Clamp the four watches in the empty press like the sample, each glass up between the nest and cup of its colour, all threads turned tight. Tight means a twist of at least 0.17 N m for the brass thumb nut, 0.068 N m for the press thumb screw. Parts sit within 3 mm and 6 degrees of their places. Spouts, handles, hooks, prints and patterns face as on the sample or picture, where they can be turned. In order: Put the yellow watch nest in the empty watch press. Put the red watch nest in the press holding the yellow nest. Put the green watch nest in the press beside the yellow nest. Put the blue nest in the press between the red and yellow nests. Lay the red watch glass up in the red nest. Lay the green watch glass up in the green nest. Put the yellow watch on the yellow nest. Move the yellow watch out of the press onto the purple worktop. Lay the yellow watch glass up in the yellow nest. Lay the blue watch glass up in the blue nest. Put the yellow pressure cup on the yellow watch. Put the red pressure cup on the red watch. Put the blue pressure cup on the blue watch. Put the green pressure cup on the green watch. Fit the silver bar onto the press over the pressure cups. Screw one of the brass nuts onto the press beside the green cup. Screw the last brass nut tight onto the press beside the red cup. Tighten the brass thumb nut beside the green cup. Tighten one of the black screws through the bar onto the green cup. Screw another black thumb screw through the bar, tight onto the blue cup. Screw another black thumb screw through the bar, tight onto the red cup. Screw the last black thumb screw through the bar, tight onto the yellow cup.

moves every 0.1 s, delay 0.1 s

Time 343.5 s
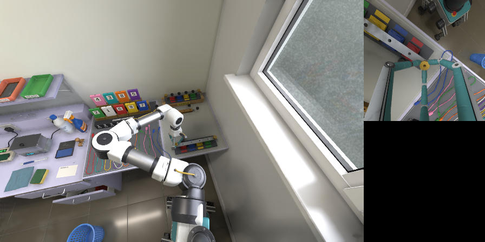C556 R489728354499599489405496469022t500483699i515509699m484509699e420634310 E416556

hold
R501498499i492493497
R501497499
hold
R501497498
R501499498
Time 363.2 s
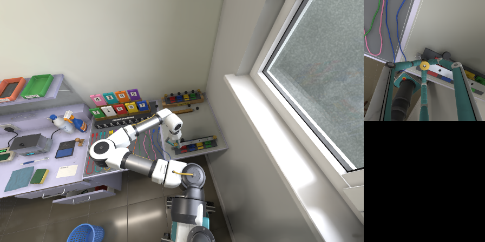C556 R488731355500600500600500491021t500484699i515508699m484508699e417642304 E416556

R502499499500579500500
R502499498500579500500
R502498498500579500500
R502498498500580500500e500501501
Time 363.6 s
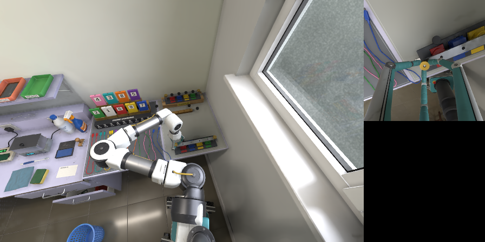C556 R488731355500600500559500419021t500484699i515508699m484508699e417643303 E416556

R502499498500580500500
R502499498500577500500
R502499498500567500500
R501498498500554500500
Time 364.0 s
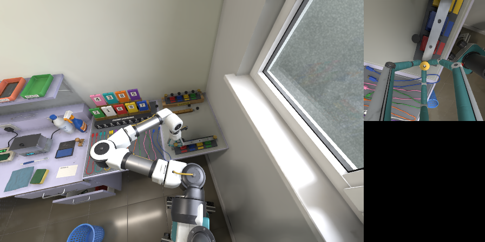C556 R489730355500600500481500402021t500484699i515508699m484508699e417643303 E416556

R501498498500535500500
hold
hold
hold
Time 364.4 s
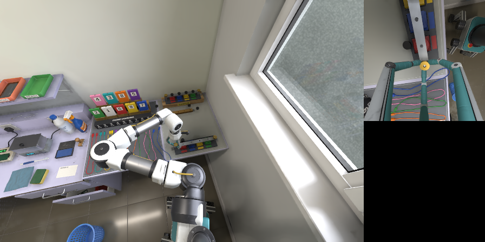C556 R489730354500600500452500412021t500484699i515509699m484508699e417644303 E416556

hold
hold
Rt500509497i489495496m511494496
R501498498500496500500t500503499i496498499m504498499
R501498498500487500500t500499500i501500500m499500500
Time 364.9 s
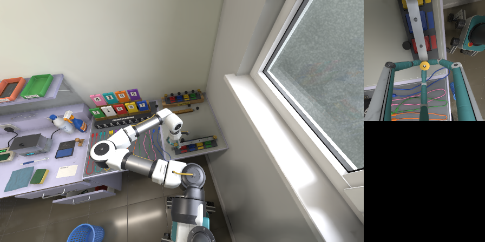C556 R489730354500600500452500412022t500483699i515509699m484508699e417644303 E416556

R501499498500475500500t500499500i501501500m499501500
R501499498500457500500t500499500i502501500m499501500
R501499499500441500500t500498500i502501500m499502500
R501499499500429500500t500494500i505503500m496504500e501496502
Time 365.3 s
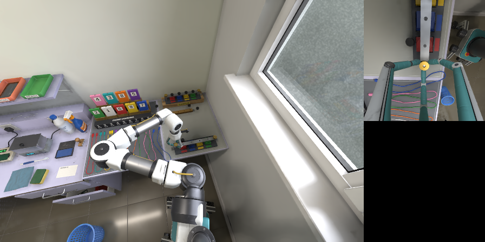C556 R489730354500600500488500401027t500480700i517510700m481508700e417644303 E416556

R501499499500424500500m497505500
R501499499500422500500t500497500m498503500
R501499499500422500500m500501500
R500499499500421500500
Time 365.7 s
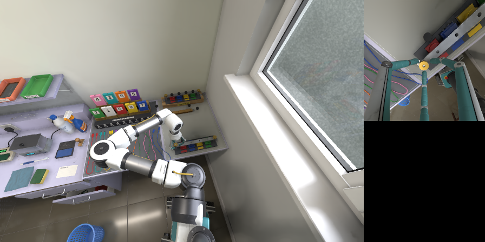C556 R489731354500600500565500424037t500476700i521512700m478513700e417642303 E416556

R501498499500421500500
R501498499500421500500
R501499499500421500500
R501499499500421500500
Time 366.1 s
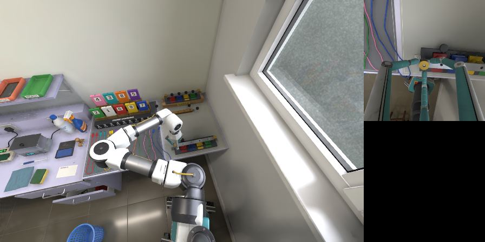C556 R489730354500600500600500498037t500476700i521512700m478512700e417642303 E416556

R501499499500421500500e501494502
R501499499500421500500
R501499499500421500500
R501499499500421500500
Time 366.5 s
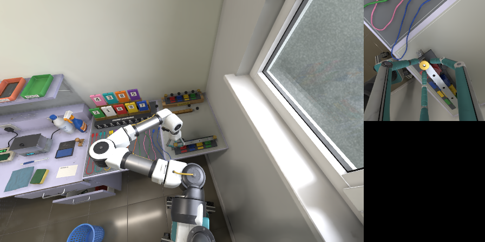C556 R489731354500600500567500574037t500476700i521512700m478512700e417640303 E416556

R500499499500421500500
R501498499500421500500
R501498499500421500500
R501498499500421500500
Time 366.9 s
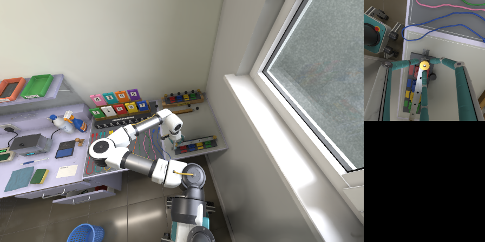C556 R489731354500600500489500599037t500476700i521512700m478512700e417639304 E416556

R501499499500421500500
R501499499500421499500e501496501
R501499499500421499500
R501499499500421500500
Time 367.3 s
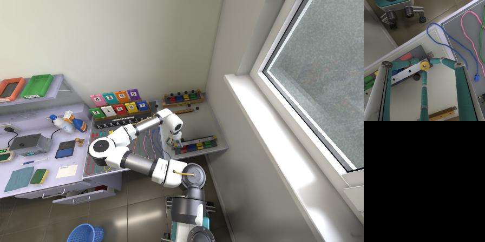C556 R489730354500600500418500558037t500476700i521512700m478512700e418637304 E416556

R500499499500423500500t500503500i497498500m503498500
R501499499500433500500t500506500i496497500m505497500
R501499499501447500500i496497500m505497500
R501498499500466500500t500506500i495498500m505497500
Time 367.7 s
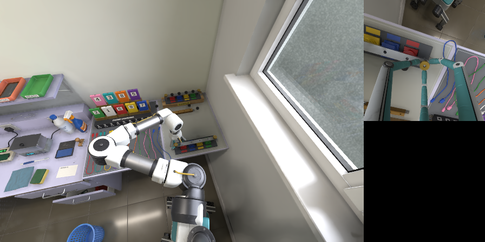C556 R489730354500600500401500486027t500481700i518510700m483510700e418636304 E416556

R501499499500485500500t500506500i495498500m505497500
R501499499500506500500t500501500i495498500m501500500
R500499499500524500500t500504499i497497499m505498498
R500499499500544500500t500508497i492495497m511494496
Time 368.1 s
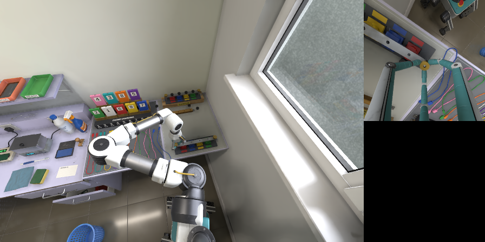C556 R489730354500600500402500482024t500482700i516509700m484510700e418636304 E416556

R501499499500560500500t500510497i489495496m512493496
R501499499500571500500t500509497i489496496m510493496e499504500
R501499499500576500500m510492496
R501499499500578500500i488497496
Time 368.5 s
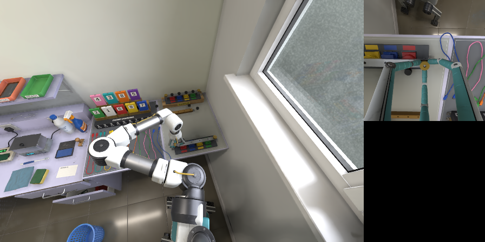C556 R489731354500600500412500548022t500484700i516508700m485509700e418637304 E416556

R501499499501579501500t500509497i487496496m511491496
R501499499501579500500t500510497i485495495m512490495
R501499499501579500500t500511496i484494494m514489494
R501499500500579501500
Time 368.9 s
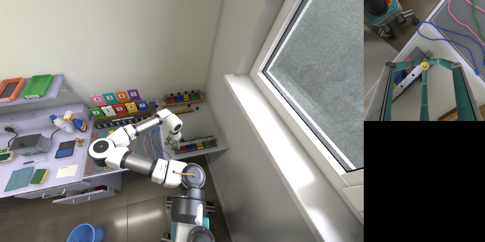C556 R488731354500600500478500597021t500484699i516508699m485509700e417639303 E416556

R502498500500579501500i484495494
R502498500500579501500i484495495
R502498499500579500500
R502498499500579500500
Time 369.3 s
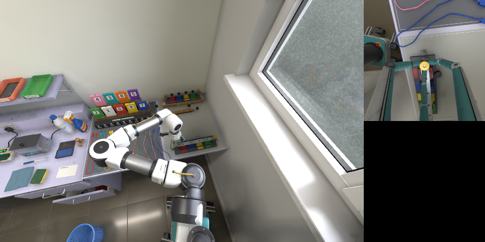C556 R488731354500600500558500581021t500483699i515508699m485508699e417641304 E416556

R502499499500579500500e500504502
R502499499500579500500
R502498498500579500500
R502498498500579500500
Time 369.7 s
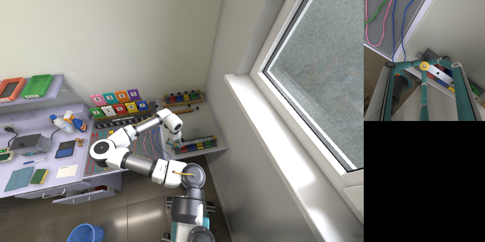C556 R489731355500600500599500510021t500483699i515508699m485508699e417641303 E416556

R502498498500580500500
R502499498500580500500i484496495m514490495e500502501
R502499498500579500500
R502499498500579501500
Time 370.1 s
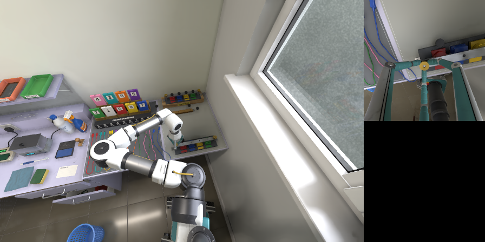C556 R489731355500600500573500432021t500483699i514508699m484508700e417642303 E416556

R501498498500579501500
R501498498500579500500
R501498498500577500500
R500499498500567500500
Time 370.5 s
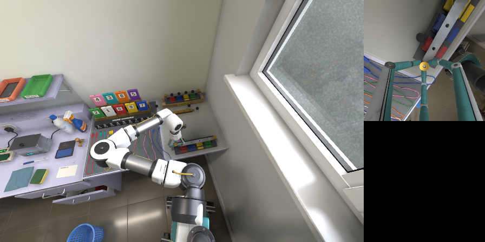C556 R489731354500600500497500400021t500483699i514509699m484508700e417643303 E416556

R500499498500554500500
R500498498500535500500
hold
hold
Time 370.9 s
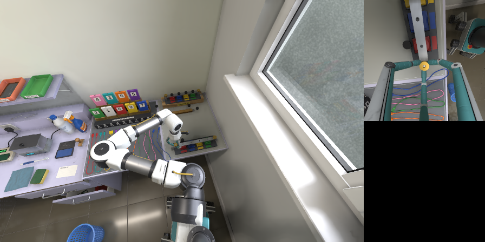C556 R488731354500600500452500412021t500483699i514508699m484508700e416644303 E416556

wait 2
Ri486495495m515492494
Rt500509498i489496497m512494496
Rt500503499i496499499m504498499
R501498499500496500500t500499500i500501500m499500500
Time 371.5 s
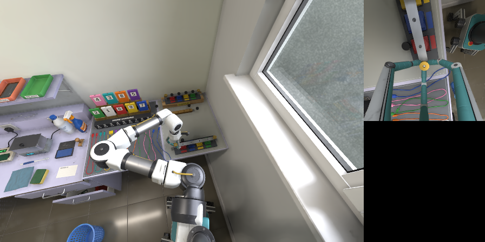C556 R488731354500600500450500413022t500482700i515508699m484508700e416644303 E416556

R501499499500487500500t500499500i501501500
R501499499500475500500t500499500i501501500m498501500
R501499499500457500500t500498500i502501500m498501500e501497503
R501499499501440500500t500495500i505503500m496503500
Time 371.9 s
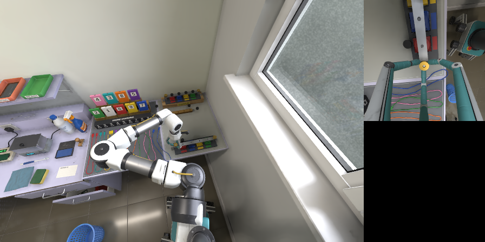C556 R489731354500600500470500405027t500480700i516509700m481509700e416644303 E416556

R500499499500429500500t500494500m497503500
R501498499500424500500t500497500
R501498499500422500500
R501499499500421500500
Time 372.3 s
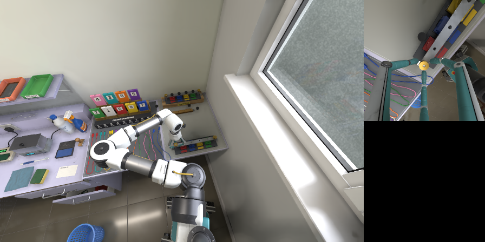C556 R489730354500600500546500411036t500475700i521512700m478511700e417642303 E416556

R501499499500421500500m501501500
R501499499500421500500
R501499499500421500500
R501499499500421500500e501496502
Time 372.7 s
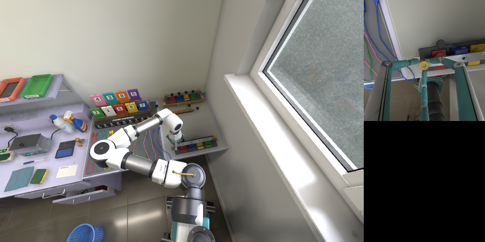C556 R489731354500600500597500476036t500475700i521512700m479512700e417642303 E416556

R501499499500421500500
R501499499500421500500
R501499499500421500500
R501499499500421500500
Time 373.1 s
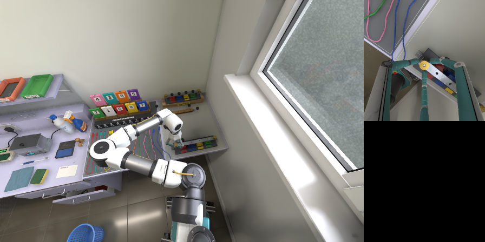C556 R489731354500600500582500557036t500475700i521512700m479512700e417641304 E416556

R500498499500421500500
R501498499500421500500
R500498499500421500500
R501499499500421500500
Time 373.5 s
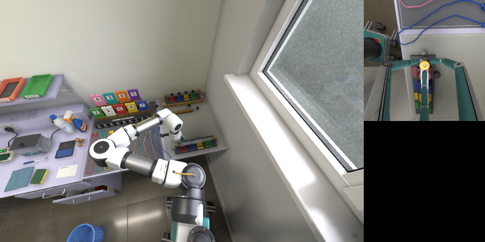C556 R489731354500600500512500599036t500475700i521512700m479512700e417640304 E416556

R501499499500422500500e501495502
R501499499500422500500
R501499499500421500500
R501499499500421500500
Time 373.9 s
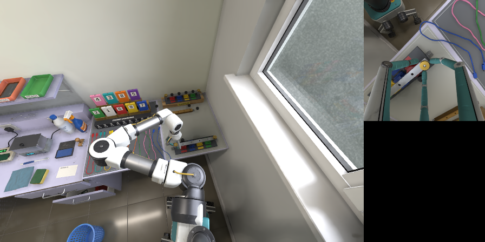C556 R489731354500600500434500575036t500475700i521512700m479512700e417638304 E416556

R501499499500421500500
R501499499500423500500t500503500i497498500m504498500
R501498499501433500500t500506500i495497500m505497500
R501498499501446500500m505497500
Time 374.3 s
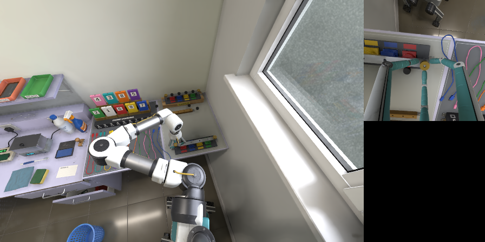C556 R489731354500600500400500503030t500478700i518511700m482511700e418637304 E416556

R500498499501466500500t500506500i495497500m505497500
R501499499500485500500t500506500i500499500m506497500
R501499499500506500500t500501499m502499499e500499501
R501499499500524500500t500504498i493495497m507496497
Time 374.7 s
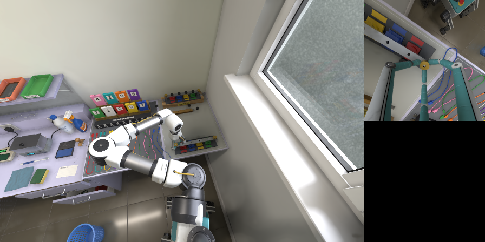C556 R489731355500600500403500477025t500483700i517511700m484509701e418637304 E416556

R501499498500544500500t500508497i487492495m512493495
R501499498500560500500t500507498i489494496m510494496
R501499498500571500500t500508498i488495497m511493496
R501499499500576500500
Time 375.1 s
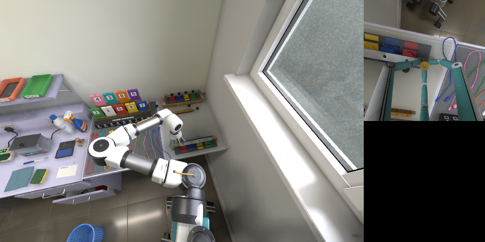C556 R489731354500600500405500531023t500483699i516509699m485509700e418638303 E416556

R501499499500578501500m511492496
R501499499500579501500t500509497i487493495m513491495
R501499499500579501500t500510497i485492495m514491495
R501499499500579500500i484492494m515490494e500503501
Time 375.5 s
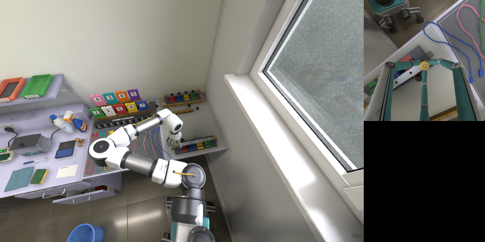C556 R489731354500600500459500591022t500484699i516510700m485509700e417640304 E416556

R501499499500579500500
R501499499500579500500
R501499499500579501500
R501498499500579501500
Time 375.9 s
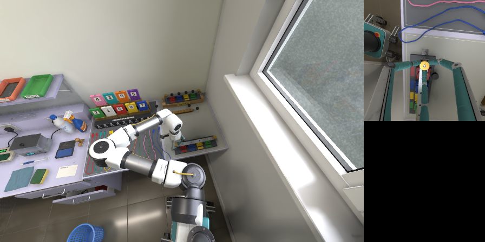C556 R488731354500600500542500591022t500483699i515510699m485509700e417640303 E416556

R501499499500579501500
R501499499500579500500
R501499499500579500500
R501499499500579500500
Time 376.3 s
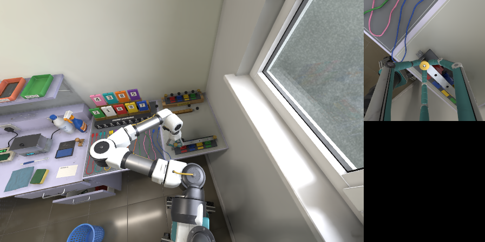C556 R488731354500600500596500529022t500483699i515510699m485509700e417642304 E416556

R502499499500579500500e500502502
R502499499500579500500
R501499499500579500500
R501499499500579500500
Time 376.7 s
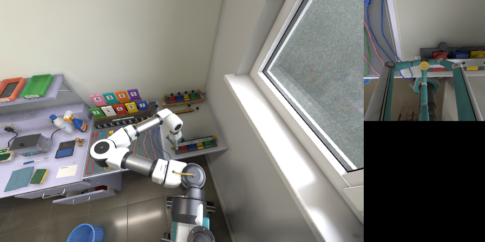C556 R489731354500600500585500447022t500483699i515509699m485508700e417642304 E416556

R501499499500579500500t500511496i486492495m514491494
R501499498500579500500
R501499499500579500500
R501498499500577500500e500501500
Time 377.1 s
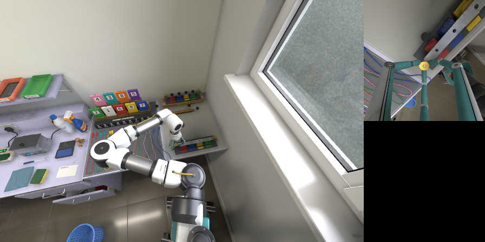C556 R489731354500600500517500401022t500483699i515509699m485508699e417643303 E416556

R501498499500567500500
R501498499500554500500
R501499499500535500500t500509498i488493496m512492496
Rt500508499i490494497m510493497
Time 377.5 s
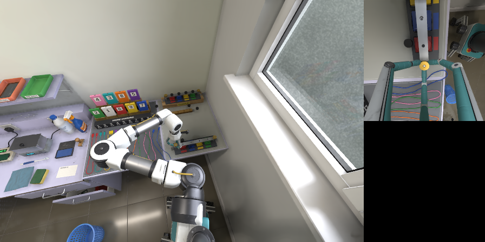C556 R488731354500600500455500411022t500483699i515509699m485508699e416644303 E416556

hold
Rt500508498
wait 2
Rt500506498i492496497m508494497
R501498498501497500500t500502499i497499499m503498499
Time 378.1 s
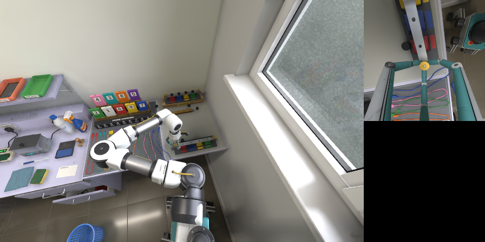C556 R488731355500600500449500414023t500483699i515510699m484508700e416644303 E416556

R501498498501487500500t500499500i501500500m499500500
R501499498500475500500t500499500i501501500m499501500
R501499499500456500500t500498500i502501500m499501500
R501499499500440500500t500498500i502501500m498502500
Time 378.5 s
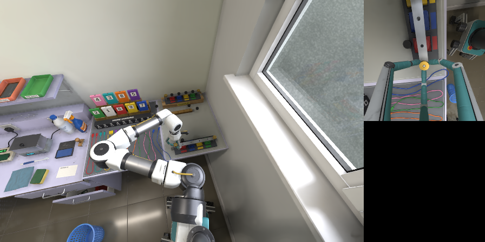C556 R488731354500600500469500405027t500481700i517511700m482509700e416644303 E416556

R501499499500429500500t500494500i505502500m496503500
R501499499500423500500i504501500e501497503
R501499499500421500500t500497500
R501499499500420500500
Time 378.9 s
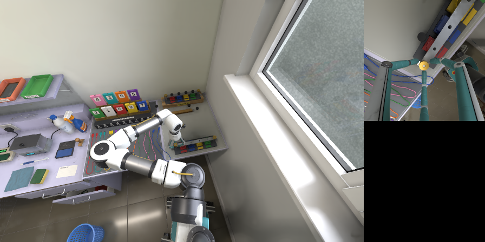C556 R488731354500600500545500411036t500475700i521512700m479512700e417643303 E416556

R501498499500420500500
R501498499500420500500
R501498499500420500500
R501499499500420500500
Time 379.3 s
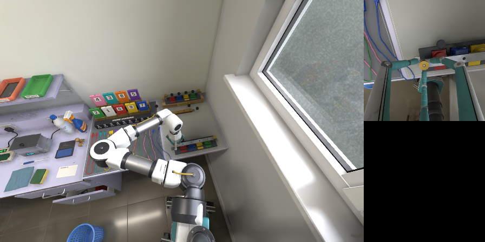C556 R488731354500600500597500476037t500475700i521512700m478512700e417642304 E416556

R501499499501420500500e501498502
R501499499501420500500
R501499499500420500500
R501499499500420500500
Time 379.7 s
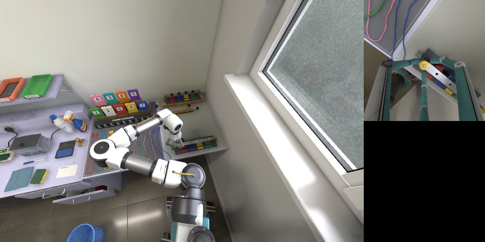C556 R489731354500600500581500558037t500475700i521512700m478512700e417641303 E416556

R501499499500420500500e501497503
R501499499500420500500
R501499499500420500500
R500499499500420500500
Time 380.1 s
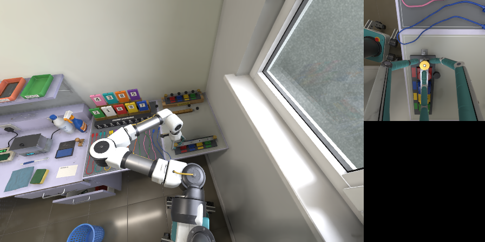C556 R489731354500600500509500600037t500475700i521512700m478512700e417640304 E416556

R500498499500420500500e500495500
R501498499501420500500
R501498499501420500500
R501499499501420499500
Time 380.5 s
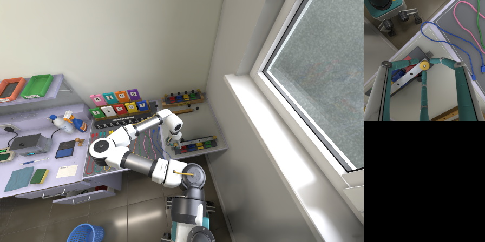C556 R488731354499600500431500572037t500475700i521512700m478512700e417639304 E416556

R501499499500420499500
R501499499500422499500t500503500i497499500m504498500
R501499499500432500500t500505500i495498500m506497500
R501499499500446500500t500505500i495497500e501496502
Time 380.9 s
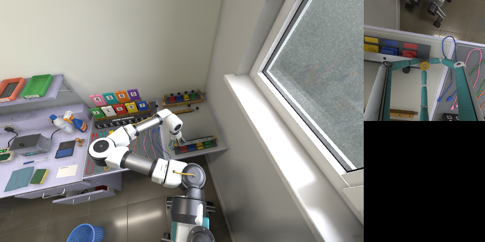C556 R488731354500600500400500497031t500478700i519511700m482510700e417638304 E416556

R501499499500466500500t500505500i495497500m506497500
R501499498500485500500t500505500i495497500m502500499
R501499498500506500500t500505500i500499500
R501499499500524500500t500502499i497497498m506498498
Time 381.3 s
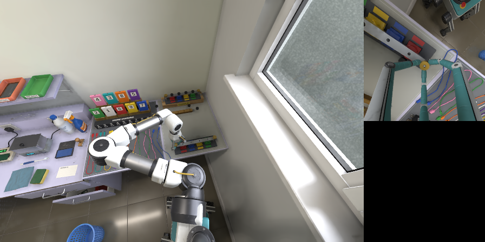C556 R488731354500600500404500471025t500483700i516510700m482509700e418637304 E416556

R501499499500545500500t500506497i491494496m513494496
R500499499500561500500t500507497i488493496m515492496
R501499498500572500500m513492496
R501498498500577501500i488495496m512492496
